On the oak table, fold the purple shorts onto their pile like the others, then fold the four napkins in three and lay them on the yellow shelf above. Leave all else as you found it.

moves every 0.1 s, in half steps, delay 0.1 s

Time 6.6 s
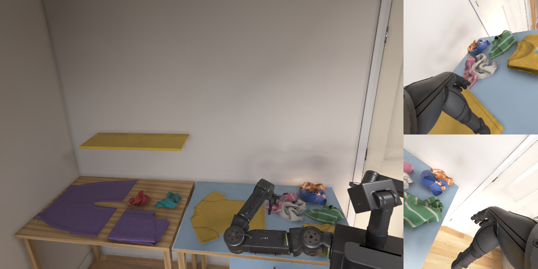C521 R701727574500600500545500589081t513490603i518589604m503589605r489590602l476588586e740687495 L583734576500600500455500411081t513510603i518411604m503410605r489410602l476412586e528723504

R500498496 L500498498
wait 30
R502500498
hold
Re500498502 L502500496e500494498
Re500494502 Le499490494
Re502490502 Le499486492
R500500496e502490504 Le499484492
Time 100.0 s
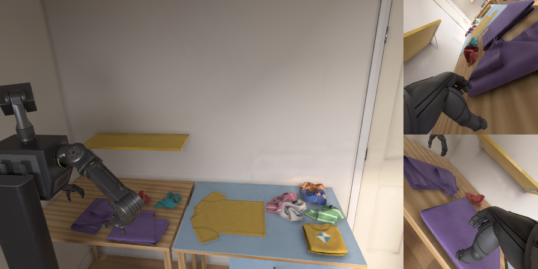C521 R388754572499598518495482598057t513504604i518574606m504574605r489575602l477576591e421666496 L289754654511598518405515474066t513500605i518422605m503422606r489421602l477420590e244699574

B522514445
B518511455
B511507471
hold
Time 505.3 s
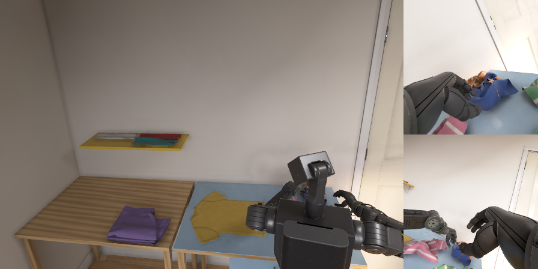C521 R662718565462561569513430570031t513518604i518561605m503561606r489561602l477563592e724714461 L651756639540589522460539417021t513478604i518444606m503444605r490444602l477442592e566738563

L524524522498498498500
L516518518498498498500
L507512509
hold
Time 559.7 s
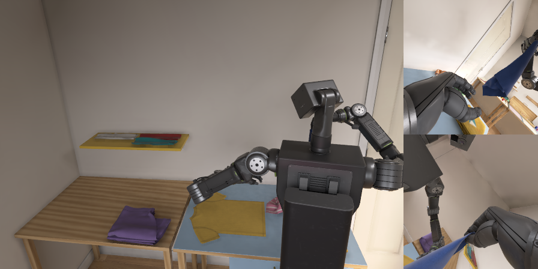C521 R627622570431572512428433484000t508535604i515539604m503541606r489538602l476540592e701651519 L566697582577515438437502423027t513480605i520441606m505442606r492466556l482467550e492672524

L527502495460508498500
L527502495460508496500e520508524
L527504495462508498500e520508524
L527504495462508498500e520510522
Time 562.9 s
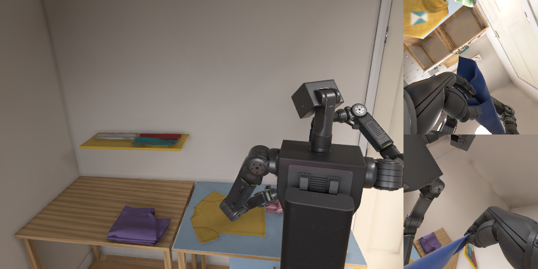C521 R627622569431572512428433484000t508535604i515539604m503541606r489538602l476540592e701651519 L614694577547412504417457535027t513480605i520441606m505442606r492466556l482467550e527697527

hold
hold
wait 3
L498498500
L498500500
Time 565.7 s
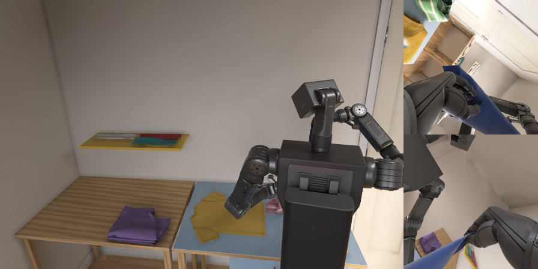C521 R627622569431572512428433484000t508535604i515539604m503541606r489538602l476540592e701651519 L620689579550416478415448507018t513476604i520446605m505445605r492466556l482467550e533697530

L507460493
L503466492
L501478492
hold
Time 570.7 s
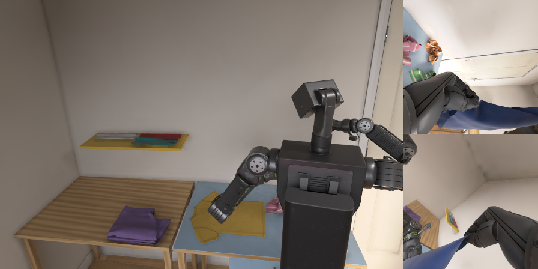C521 R631629570445572542432432528000t508535604i515540605m503541606r489538602l476540592e715650499 L606678582582455465446459427000t512466605i520459605m506460606r492464547l482465543e514693518

R504512498498524502500 L483492506531478509500
R506510499498524502500 L483490506531480509500
R506510499498524502500 L483492504529480509500
R506512499498522502500 L485490507529482509500
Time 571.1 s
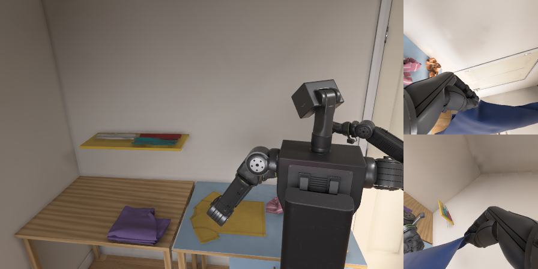C521 R632631570450572548438432538000t509535604i515540605m503541606r489538602l476540592e717649496 L603677584589466469459471413000t512466605i520460605m506460606r492464547l482465543e513693514

R504512498498522502500 L485492507529482509500
R504512498498522504500 L487490507529484509500
R504512500498524504500 L487490507529484509500
R504512500498524504500 L489492509527486511500
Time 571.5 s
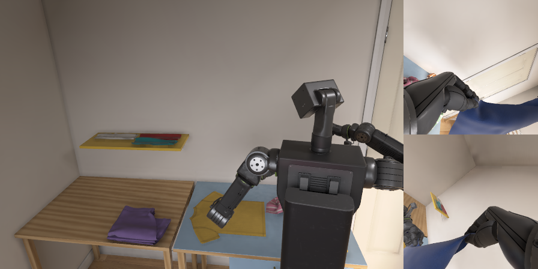C521 R634633571457572554446431548000t509535604i515541605m503541606r489538602l476540592e718651494 L600676586594478475472487405000t512466606i520460605m506460606r492464547l482465543e513694512

R504512500500522504500 L489492509527486511500
R506512501500522504500 L491492509527488511500
R506514501500522504500 L489490509527490511500
R506512501499522506500 L491490509527490511500
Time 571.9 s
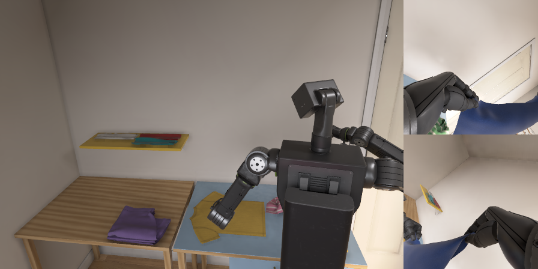C521 R635636572463572559455431556000t509535604i515541605m503541606r489538602l476540592e716655494 L598675588597488481481502402000t512466606i520460605m506460606r492464547l482465543e513694511

R506514501499522506500 L491488509527492513500
R506514501499522506500 L491488509525492513500
R506514501499520506500 L489488511525494515500
R506514501501520506500 L491486511525494515500
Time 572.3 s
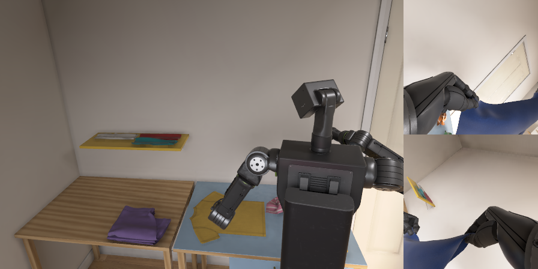C521 R636638572469571563465430562000t509535604i515541605m503541606r489538602l476540592e713661494 L597674590599499485485517403000t512466606i520460605m506460606r492464547l482465543e514694511

R508514503501520508500 L491486513525494515500
R508514503501522508500 L493484513525496515500
R508514503499522508500 L493484513525496515500
R508514503499522508500 L493482513525496515500
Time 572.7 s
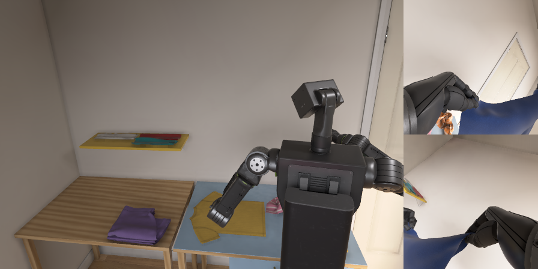C521 R638641573473569567477428565000t509535605i515541605m503541606r489538602l476540592e710667494 L595672593599510489486530405000t512466606i520460605m506460606r492464547l482465543e513693513

R508514503501520508500 L493480513523496514500
R508514503501520508500e480526500 L493480513523498516500
R508516503501520508500 L495480512523498516500
R508516503501520508500 L495478514524498516500
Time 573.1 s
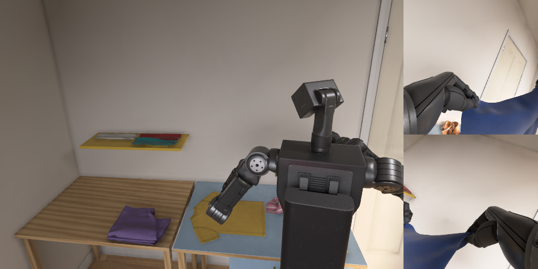C521 R640644575478568570489427567000t509535605i515541605m503541606r489538602l476540592e706672494 L594669596598520493485541410000t512466606i520460605m506460606r492464547l482465543e511692517

R508516503501520508500 L497476514524498516500
R508514505501522508500 L497476514523498516500
R508516505501522510500 L499474514523498516500
R508516505501520508500 L499474514523498516500
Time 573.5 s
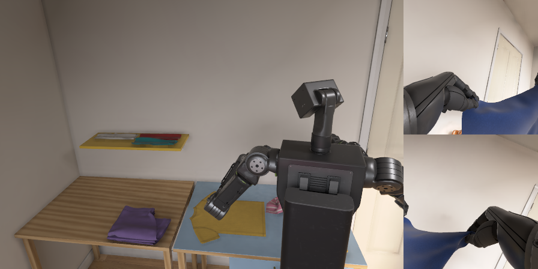C521 R641647576484567573501426568000t509535605i515541605m503541606r489538602l476540592e701677494 L593666599595531498481552417000t512466606i520460605m506460606r492464547l482465543e510690522

R510516505501520508500 L501474512523498516500
R510516505501520508500 L503474512523498516500
R510516505501520510500 L505472513523498516500
R510516505501520510500 L507470513523498516500
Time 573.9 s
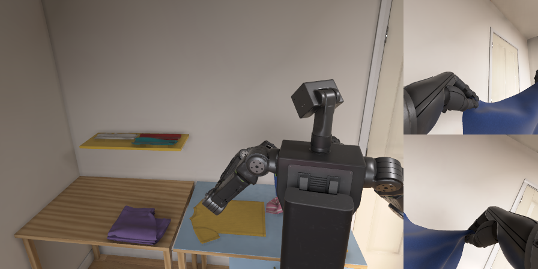C521 R643649577489566575513426566000t509535605i515541605m503541606r489538602l476540592e696682494 L593662602591540504476561424000t512466606i520460605m506461606r492464547l482465543e508687527

R510516505501522508500 L507470513524498516500
R510516505501522508500 L509470513524498516500
R508516503501518506500e460528498 L509474511523498514500
R508512503499514506500e460528496 L507480507517498510500
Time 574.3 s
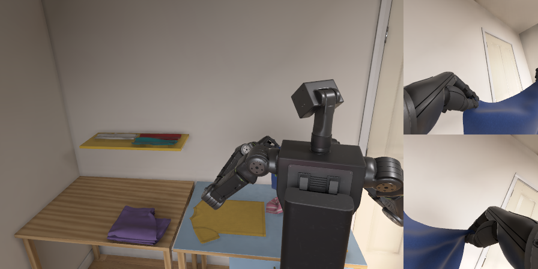C521 R645652579495565576526427564000t510535605i515541605m503540606r489538602l476540592e690687494 L594657605587549511470568433000t512466606i520460605m506461606r492464547l482465543e507683532

R506508501500510504500e468522497 L506486503511498507500
hold
hold
hold
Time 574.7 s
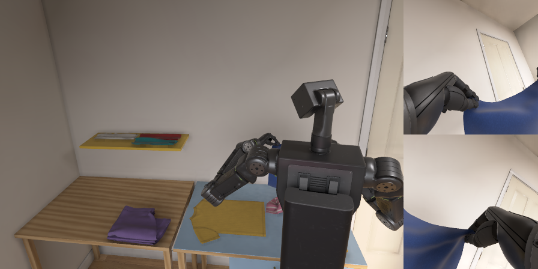C521 R646654580498565576532428562000t510535605i514542605m503540606r489538602l476540592e685691493 L595655607584552516467572438000t512466606i520460605m506461606r492464547l482465543e507682535

hold
L500498498
hold
hold
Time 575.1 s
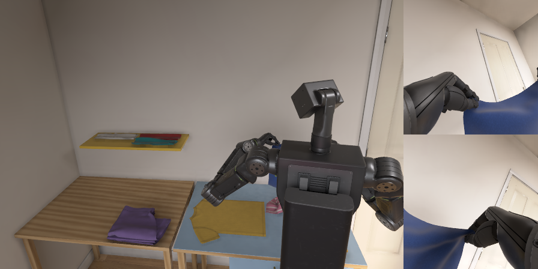C521 R646654580499565576532428562000t510535605i514542605m503540606r489538602l476540592e685691493 L595655607584552516467572438000t512466606i520460605m506461606r492464547l482465543e507682535

hold
hold
hold
hold
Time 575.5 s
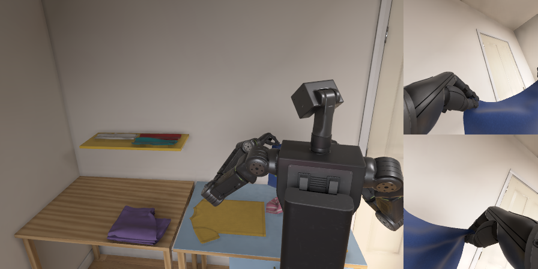C521 R646654580499565576532428562000t510535605i514542605m503540606r489538602l476540592e685691493 L595655607584552516467572438000t512466606i520460605m506461606r492464547l482465543e507682535

hold
hold
hold
hold
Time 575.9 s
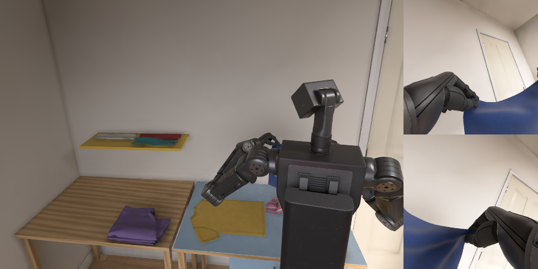C521 R646654580499565576532428562000t510535605i514542605m503540606r489538602l476540592e685691493 L595655607584552516467572438000t512466606i520460605m506461606r492464547l482465543e507682535

hold
hold
hold
hold
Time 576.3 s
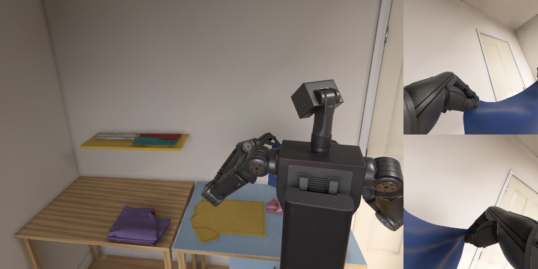C521 R646654580499565576532428562000t510535605i514542605m503540606r489538602l476540592e685691493 L595655607584552516467572438000t512466606i520460605m506461606r492464547l482465543e507682535

hold
hold
hold
hold
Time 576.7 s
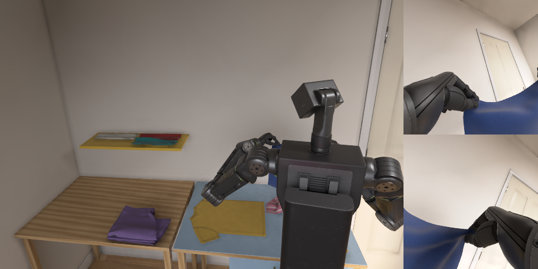C521 R646654580499565576532428562000t510535605i514542605m503540606r489538602l476540592e685691493 L595655607584552516467572438000t512466606i520460605m506461606r492464547l482465543e507682535

hold
Re492506497
R502500496
R503500494e483512492 L498498498502498502500
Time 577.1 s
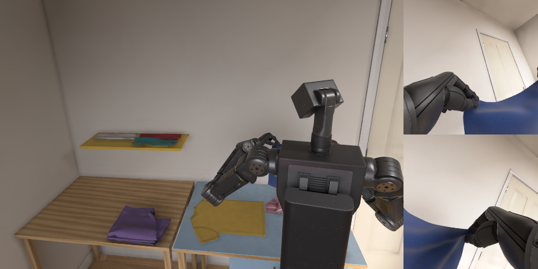C521 R646654580499565576532428562000t510535605i514542605m503540606r489538602l476540592e684691493 L595655607584552516467572438000t512466606i520460605m506461606r492464547l482465543e507682535

R505500494e481514490 L496498498
R507500495e479514490 L494498499
R507498495e481512490 L496498500502498500500
Re479512492 L496500500
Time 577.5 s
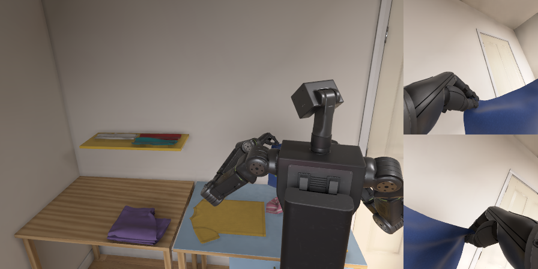C521 R646655579498565576532428562000t510535605i514542605m503540606r489538602l476540592e681693492 L594655607583553517467572438000t512466606i520460605m506461606r492464547l482465543e507682535

R503498494 L498500498502498502500
R503500494
R502500496
hold
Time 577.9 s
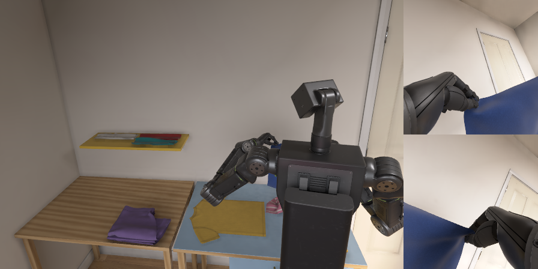C521 R647655579499565576532428562000t510535605i514542605m503540606r489538602l476540592e679695490 L593655607583553518467572439000t512466606i520460605m506461606r492464547l482465543e506681535

hold
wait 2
L502496496
hold
hold
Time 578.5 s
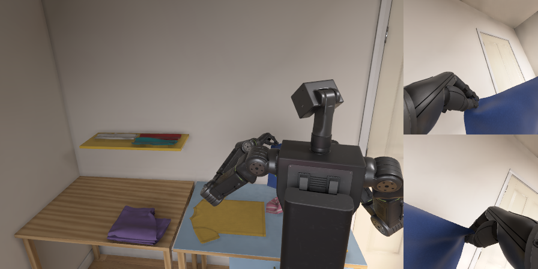C521 R647655579499565576532428562000t510535605i514542605m503540606r489538602l476540592e679695490 L593655607583553518467572439000t512466606i520460605m506461606r492464547l482465543e506681535

hold
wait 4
B500501500
B500504501
B499508502
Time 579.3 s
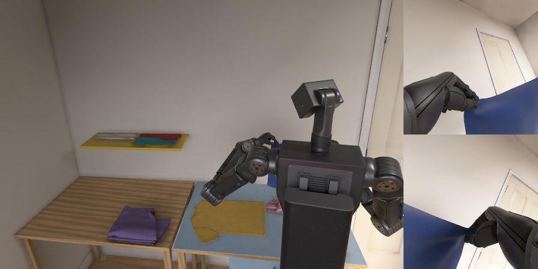C521 R647655579499565576532428562000t510535605i514542605m503540606r489538602l476540592e679695490 L594654607583553518467572439000t512466606i520460605m506461606r492464547l482465543e506681535

B499512502
B499516503
B499520504
B499524505
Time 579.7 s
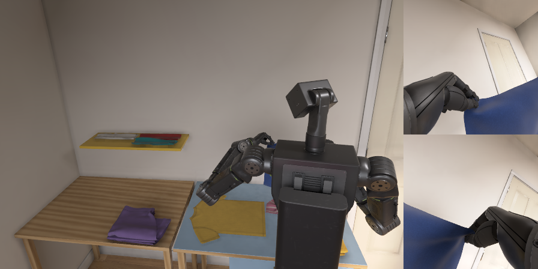C521 R641655581498565576532428562000t510535605i514542605m503540606r489538602l476540592e674695492 L587654609582553519468572438000t512466606i520460605m506461606r492464547l482465543e501681536

B498528505
B498531506
B498535507
B497538508
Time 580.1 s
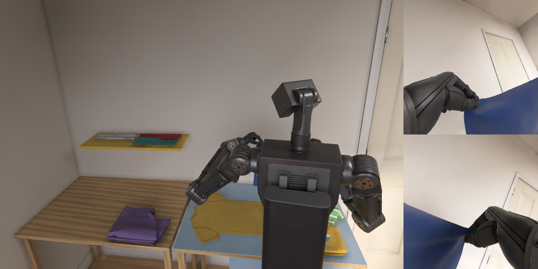C521 R627655585497565576531428562000t510535605i514542605m503540606r489538602l476540592e662695497 L573654612582553520469572438000t512466606i520460605m506461606r492464547l482465543e489681538

B497541508
B497545509
B497548509
B496550510
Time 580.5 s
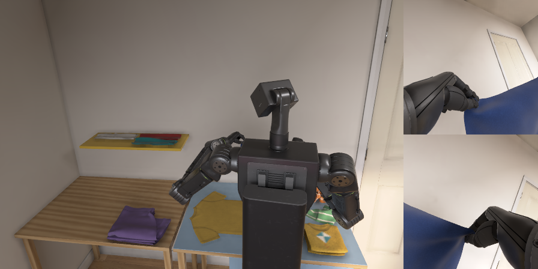C521 R606655591495565576529428563000t510535605i514542605m503540606r489538602l476540592e644695503 L551654617581553523470572437000t512466606i520460605m506461606r492464547l482465543e470681540

B496553511
B496556511
B496558511
B496559512
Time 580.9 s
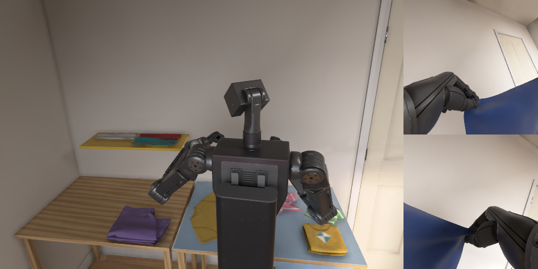C521 R582655597492565576527428564000t510535605i514542605m503540606r489538602l476540592e621695511 L527654621581553525472572436000t512466606i520460605m506461606r492464547l482465543e446681542

B496561512
B495563512
B495564513
B495565513
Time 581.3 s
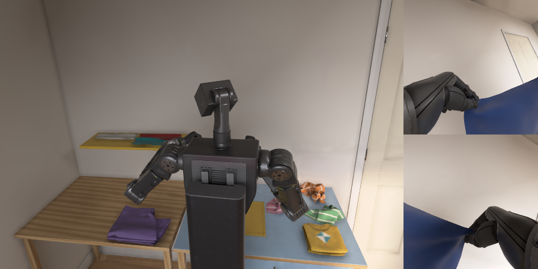C521 R548655604489565575525428565000t510535605i515542605m503540606r489538602l476540592e594695519 L492655626580553528475572435000t512466606i520460605m506461605r492464547l482465543e417681544

B495566513
B495567513
B495568514
B495568514
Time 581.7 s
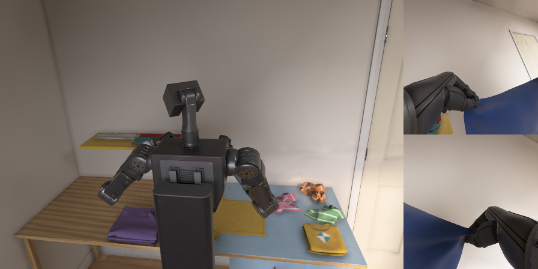C521 R515655610486565575522428566000t510535605i515541605m503540606r489538602l476540592e564695527 L457654630579553531477572434000t512466606i520460605m506461605r492464547l482465543e387681544

B496567513
B496566513
R504498496500500502500 B495566513
B495565513
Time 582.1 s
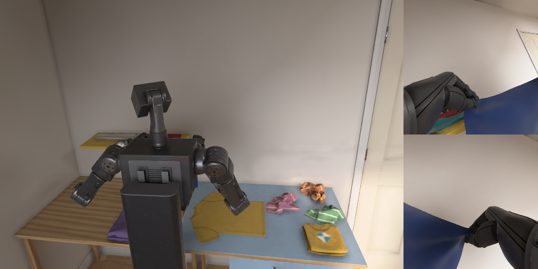C521 R484655614484565574520428567000t510535605i515541605m503540606r489538602l476540592e533695533 L427655632577553534480572433000t512466606i520460605m506461605r492464547l482465543e356681544

B495564513
B495563513
B496562512
B496560511
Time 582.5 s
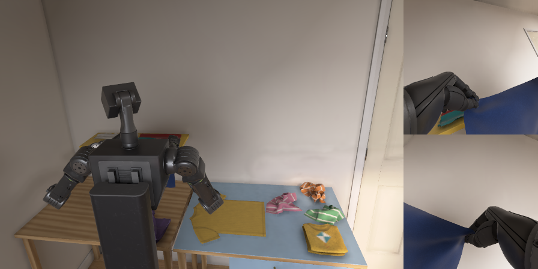C521 R448654617480565574517428568000t509535605i515541605m503540606r489538602l476540592e503695538 L389654632576553537483572433000t513466606i520460605m506461605r492464547l482465543e326681541

B496557511
B496555511
B496553511
B496550510
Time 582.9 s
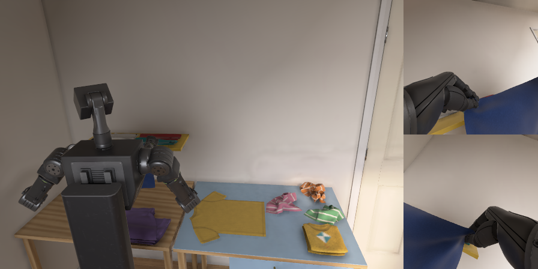C521 R419654619478565573515428568000t509535605i515541605m503540606r489538602l476540592e477695542 L360655632575553540485572432000t513466606i520460605m506461605r492464547l482465543e299681539

B497547509
B497544509
R504500498 B497541508
B498538508
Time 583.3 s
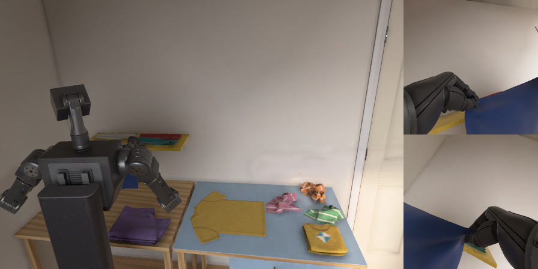C521 R395654620476565572513428569000t509535605i515541605m503540606r489538602l476540592e455695544 L336655631573553542487572432000t513466606i520460605m506461605r492464547l482465543e277681536

B498535507
B498531506
B498527505
B498524505
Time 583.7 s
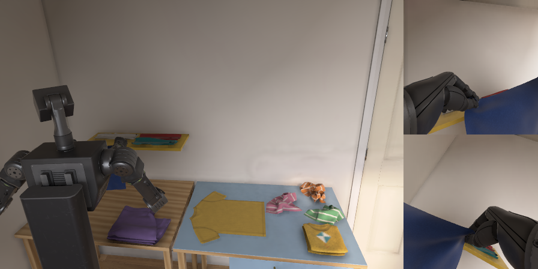C521 R380655620474565572512428569000t509535605i515541605m503540606r489538602l476540592e438695545 L320655630573553543488572431000t513466606i520460605m506461605r492464547l482465543e261681534

B499520504
B499516503
B499511502
B499507501
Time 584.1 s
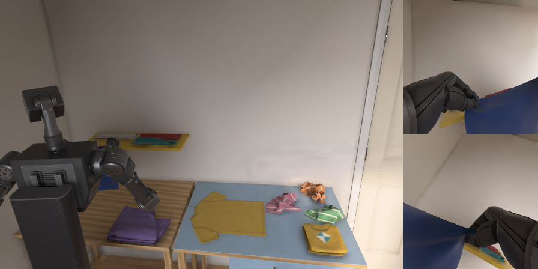C521 R369655619473565571511428569000t509535605i515541605m503540606r489538602l476540592e429695546 L309655629572553544489572431000t513466606i520460605m506461606r492464547l482465543e251681532

B500504501
B504501501
B512500500
B521500500
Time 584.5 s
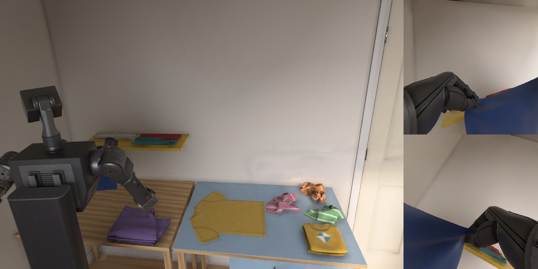C521 R367654620473565571511428569000t509535605i515541605m503540606r489538602l476540592e427695547 L308654629572553545489572432000t513466606i520460605m506461606r492464547l482465543e249681532

R501502506500500500500 B531500500
B540500500
B547500500
B551500500
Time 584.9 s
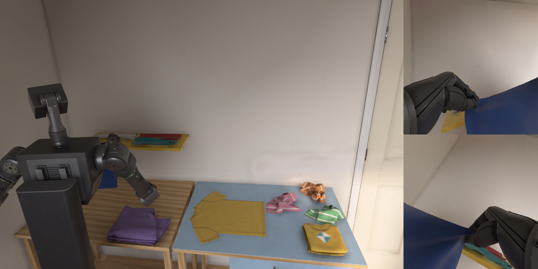C521 R367654631473564572511428569000t509535605i515541605m503540606r489538602l476540592e427695559 L308654641572553545489572432000t513466606i520460605m506461606r492464547l482465543e249681545

R502500500 B553500500
B553500500
B551500501
B548500501
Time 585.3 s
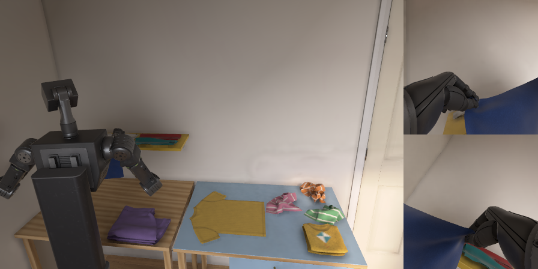C521 R368655655473565571511428569000t509535605i515541605m503540606r489538602l476540592e427695582 L308655665572553544489572431000t513466606i520460605m506461606r492464547l482465543e250681567

B542500500
B534500500
B525500500
B515500500
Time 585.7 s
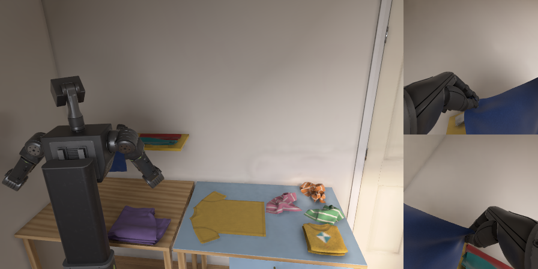C521 R368655676473565571510428569000t509535605i515541605m503540606r489538602l476540592e427695600 L308655685572553544489572431000t513466606i520460605m506461606r492464547l482465543e250681585

hold
hold
hold
hold
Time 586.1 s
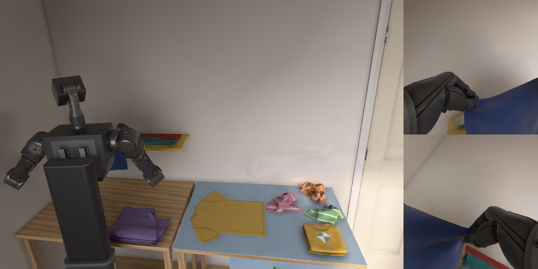C521 R368654677473564572510428569000t509535605i515541605m503540606r489538602l476540592e427695604 L308654686572553545489572431000t513466606i520460605m506461606r492464547l482465543e250681589

hold
hold
hold
hold
